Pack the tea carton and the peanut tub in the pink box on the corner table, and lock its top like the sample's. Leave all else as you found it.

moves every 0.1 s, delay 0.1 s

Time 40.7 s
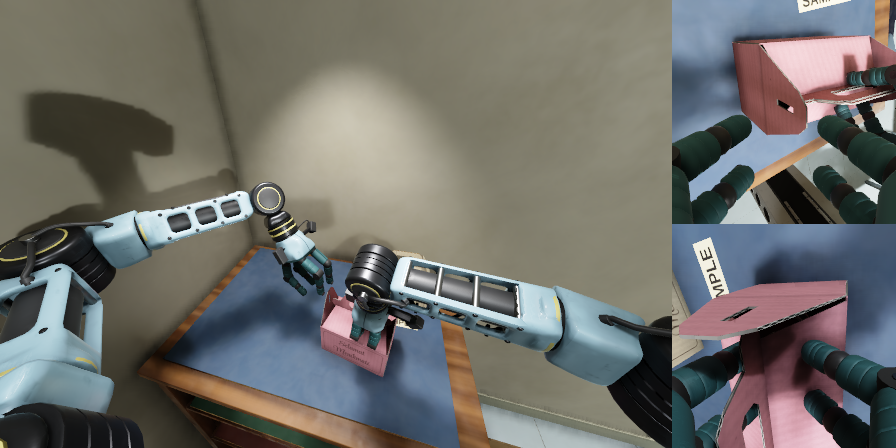C531 R522610329512596526454529416025t519477631i519519629m481521630r481479630e579552273 L489595344544587476576450459040t519528631i519472631m481472631r481528631e405551310

Rm500500501r500499500 L514504502504504498500
R501502499t499500500i500504501r500499500 L522508502506506497500
R501503499502500499500i500503501m500501501 L524513501506506497500
Rr500499500 L522518499505505498500
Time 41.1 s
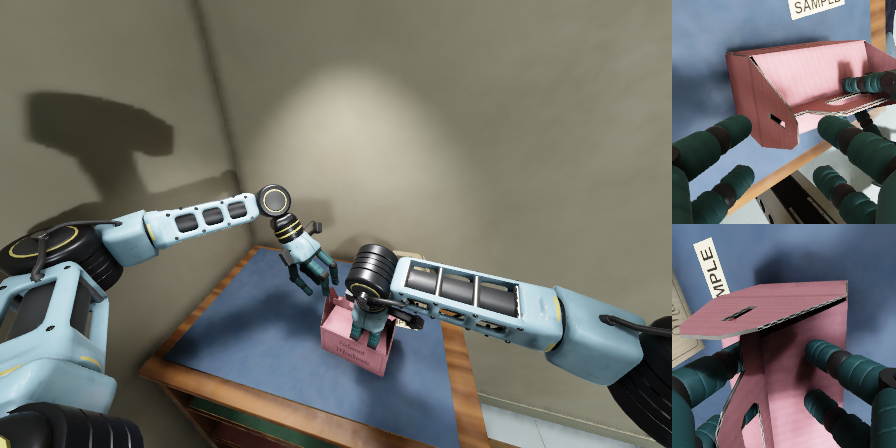C531 R522610329512596527454529416029t518477631i519522630m481521630r481478631e580552273 L495597345545587478572450452040t519528631i519472631m481472631r481528631e408551313

R501504499503500498500t501500500 L517521496
L512519493
Rm500502501 L506513490
R501504500501500499500t500501500 L504506489
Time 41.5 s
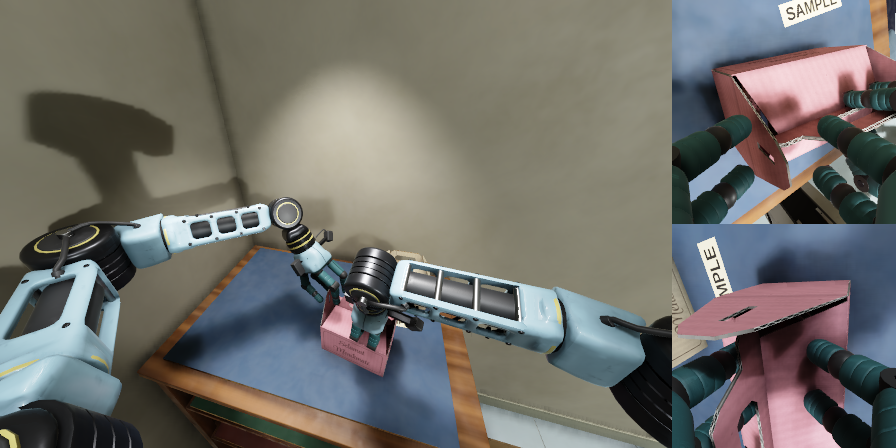C531 R521610329513595529454532417030t519476631i519522630m481521630r481477631e580551273 L499603344545587479571451449040t519528631i519472631m481472631r481528631e410552314

L504501490
L507499492
L510497493
L512497494t500500499
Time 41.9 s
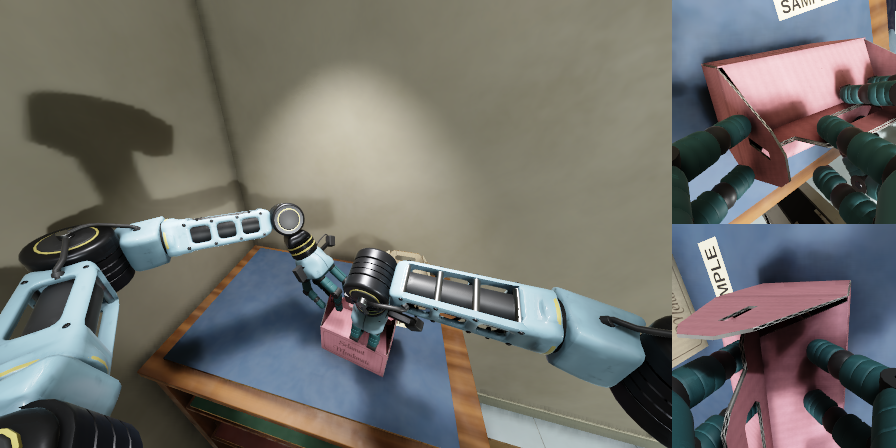C531 R522610329513595529454532417030t519476631i519522630m481521630r481477631e580551273 L500604341545587479571451449040t519528631i519472631m481472631r481528631e409552314

L513496493
L511497494
Lt500501500
L504499498
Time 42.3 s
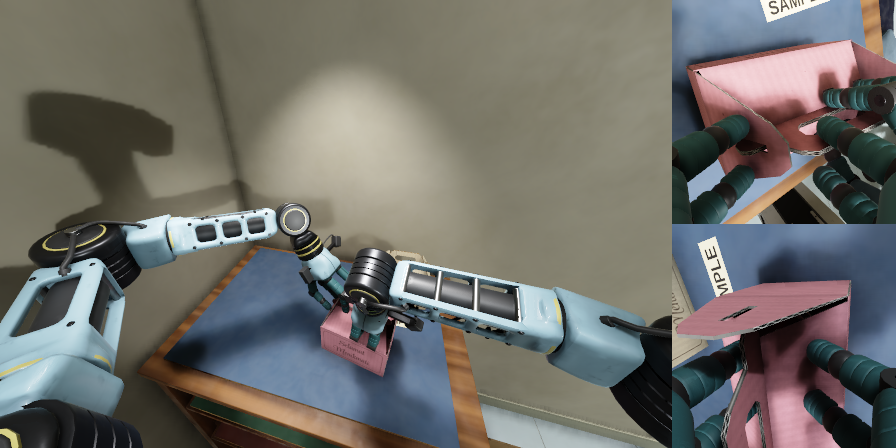C531 R521610329513595529454532417030t519476631i519522630m481521630r481477631e580551273 L504603339545587479571451449041t519527630i519470631m481472631r481528631e411552316

Li500503500
hold
Lt500501501i500504500
R501503500500500500500i500501500 Li500505500
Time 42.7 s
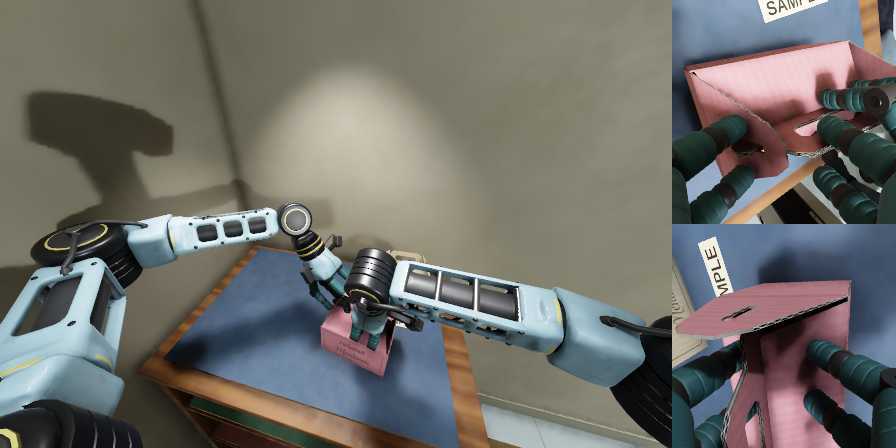C531 R522610329513595529454532417030t519476631i519522630m481521630r481477631e580551273 L504603339545587479571451449043t519528631i519469631m481472631r481528631e412552316

R503498503494499502500t500499500i500503500m500504501r500498500 Li500506499
R504491506487498505500i500503501
R507481509479496508500 Li500506499
R508471509475495510500 Li500503500
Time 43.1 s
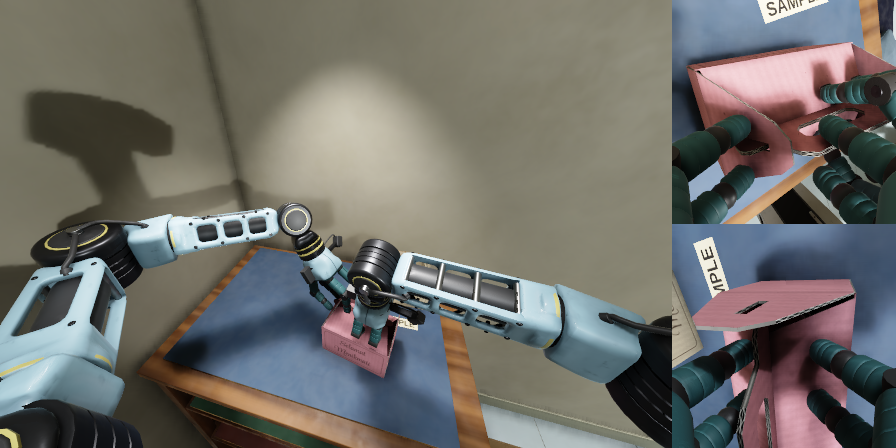C531 R522609330510597522455524414033t519475631i519524631m481524631r481476631e579552273 L504603339545587479571451449040t519529632i519473631m481472631r481528631e412552315

R510460504480495509500 Li500499500
R514455497488497506500t500505500i500495500m500496500r500504500 Li500497500
R527460488
R540471481i500496500
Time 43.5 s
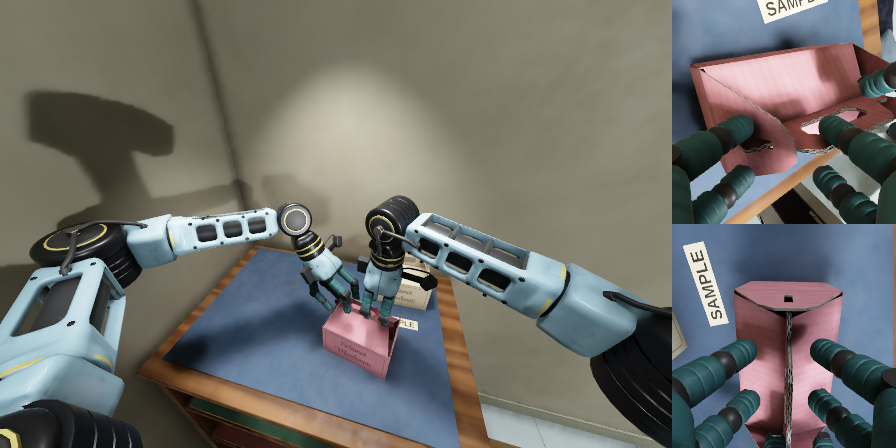C532 R525597331500600501458501409029t519477631i519523631m481523631r481477631e576550273 L504603339545587479571451449040t519529632i519473631m481472631r481528631e412552315

R549490476499500500500t500503499i500494498m500495499r500505499
R549508476t500501500i500499500m500501500r500499500 Lt500499499
R537527482m500500501r500500501
R520539489i500502501m500501501
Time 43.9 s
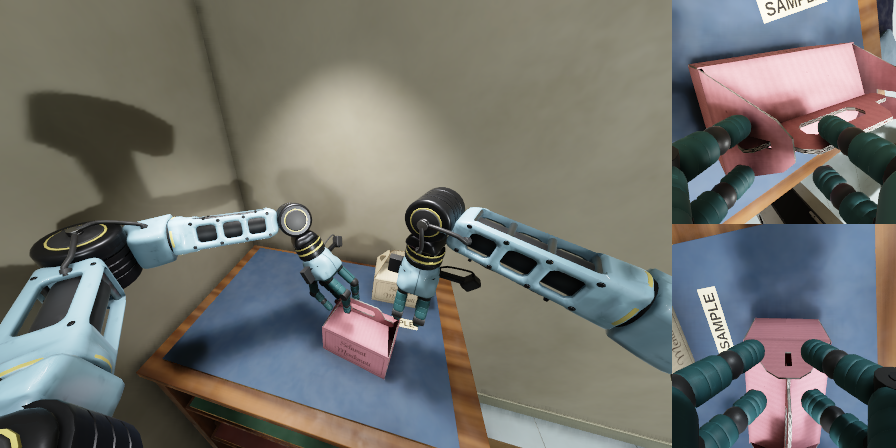C531 R539594324500600501458500409022t519481631i519519631m481520630r481480630e589548268 L504603339545587479571451449040t519528631i519472631m481472631r481528631e411552315

R502537498
R490527503
R485514505
R485506505
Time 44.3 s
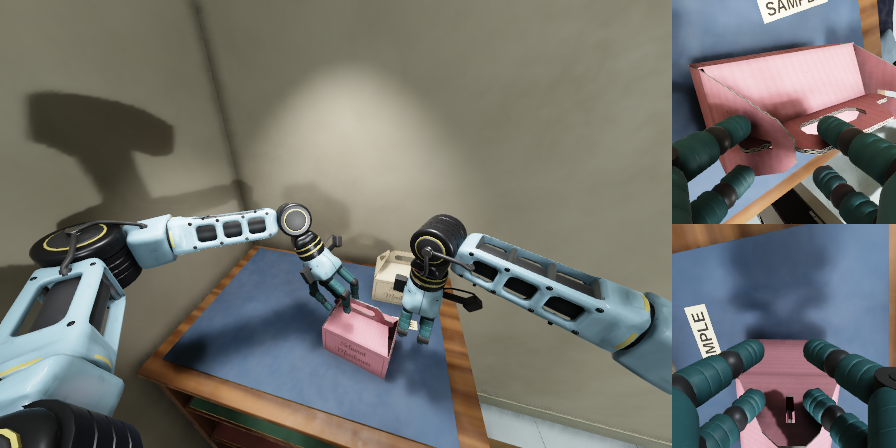C531 R541605324500600500458500409023t519480631i519520631m481520631r481479631e592553266 L504603339545587479571451449040t519528631i519472631m481472631r481528631e411552315

R486501505
R487500505
R487500505
R488500504r500501499
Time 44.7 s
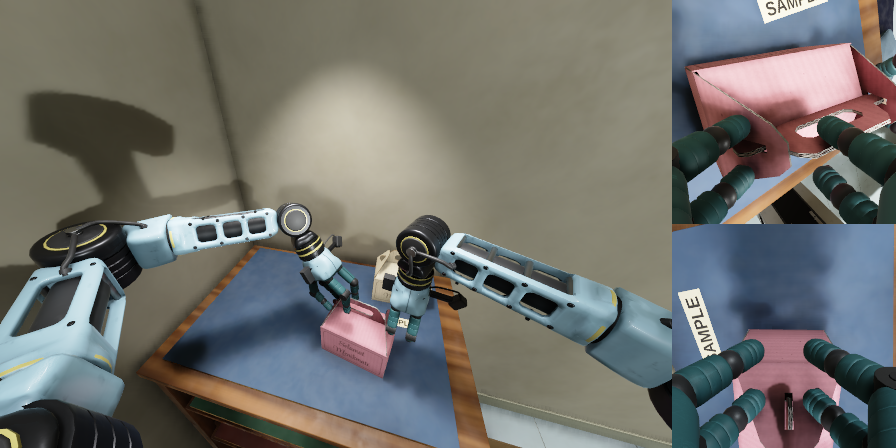C531 R536606326500600500458500409023t519480631i519520631m481520631r481479631e588553269 L504603339545587479571451449040t519528631i519471631m481472631r481528631e411552315

hold
Li500502500
R498499499 Li500503500
R499499499
Li500504500
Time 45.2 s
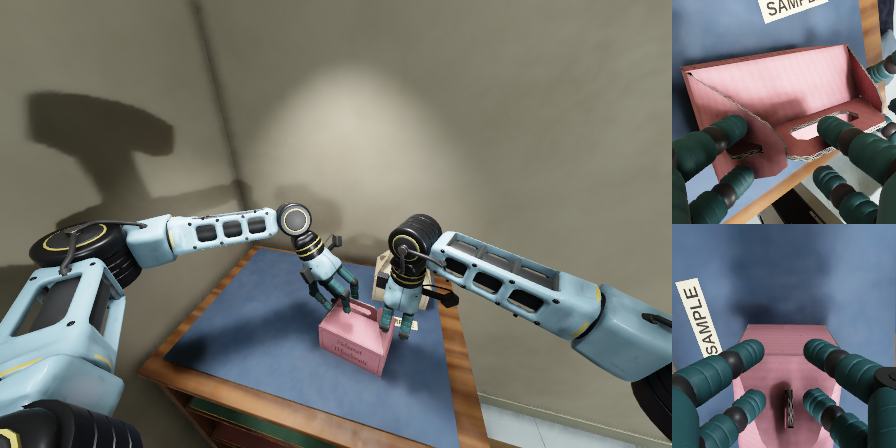C531 R534606327501600500457500410023t519480631i519520631m481520631r481480631e585553270 L504603339545587479571451449042t519528631i519469631m481472631r481528631e411552315

Rr500501500 Li500505500
R503496496 L498495500
R511491492500501500500 L493488502500501500500i500506500
R517479488500502500500t500488500i500512500m500511500r500488500 L488479505500502500500t500513500i500491500m500487500r500513500
R519466487t500476500i500524500m500523500r500476500 L484471507500502500500t500525500i500475500m500475500r500525500
R516452488t500466500i500534500m500534500r500466500 L480464509500502500500i500475500
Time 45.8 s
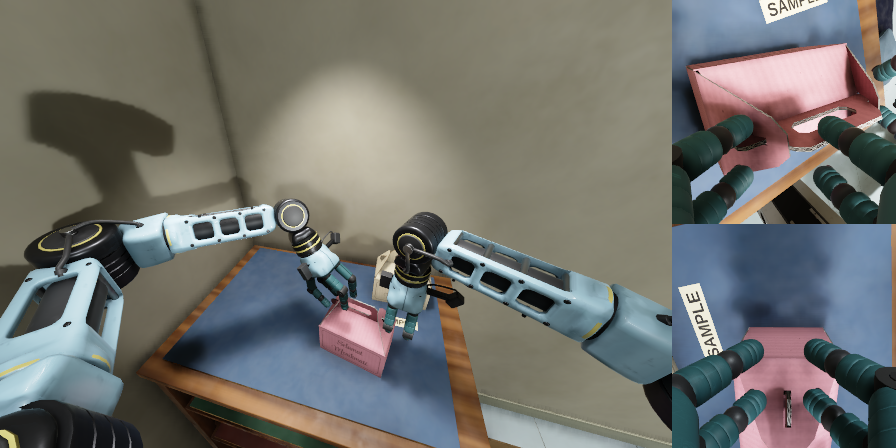C532 R536603325501600500456500410028t519478631i519522631m481522631r481479631e588552269 L502600340545587479570451449042t519530631i519472631m481470631r481530631e410551314

R512443491500501500500t500467500i500535500m500535500r500466501 L477458510m500485500e495489495
R508444494i500526499m500527499r500473500 L477458511r500507500
R505454496t500487499r500484499 L481465508r500503500
R504470497 L488476505
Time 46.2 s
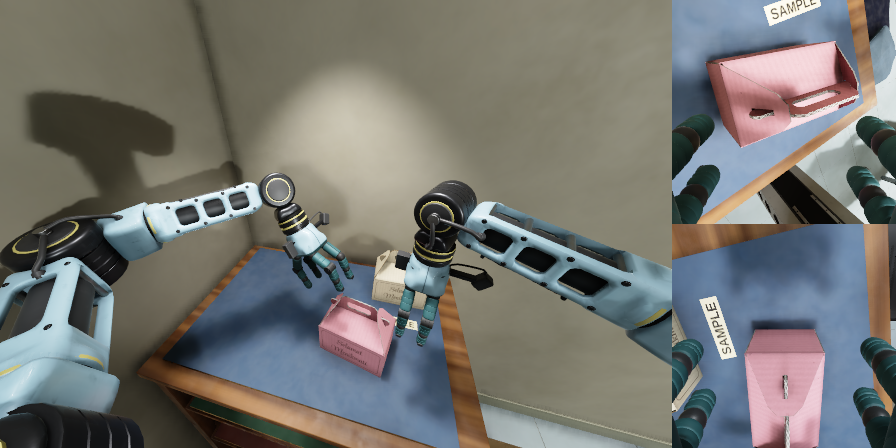C531 R540587323500600500455500411104t519439632i519560632m481560632r481441632e591545266 L495588343545587478569451448088t519552631i519448632m481448631r481552631e408549312

R502484498
hold
Ri500501500 L500498499
hold
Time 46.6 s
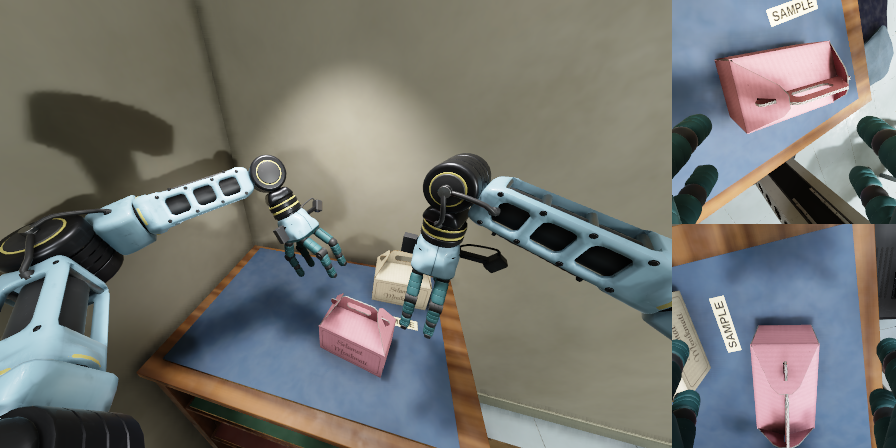C531 R541580322500600500455500411112t519434631i519565631m481566631r481434631e590542266 L492582345545587478569451448089t519553631i519447631m481447631r481553631e407547312

hold
hold
hold
R501500498
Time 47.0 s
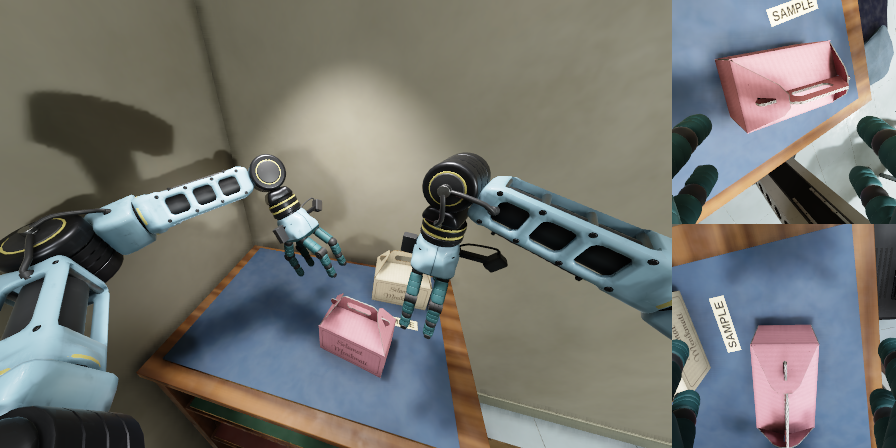C531 R541579322500600500455500411112t519434631i519566631m481567631r481434631e590542266 L492582345545587478569451448089t519553631i519447631m481447631r481553631e407547312

hold
hold
hold
hold
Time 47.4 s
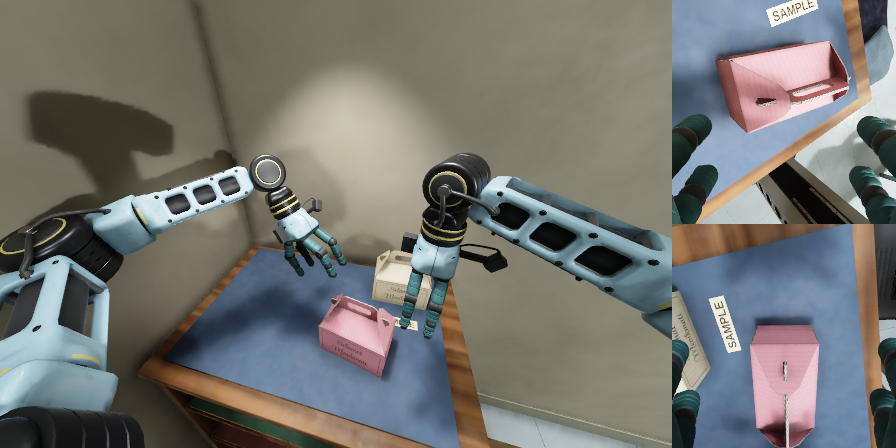C531 R541580322500600500455500411112t519434631i519566631m481567631r481434631e590542266 L492582345545587478569451448089t519553631i519447631m481447631r481553631e407547312

done
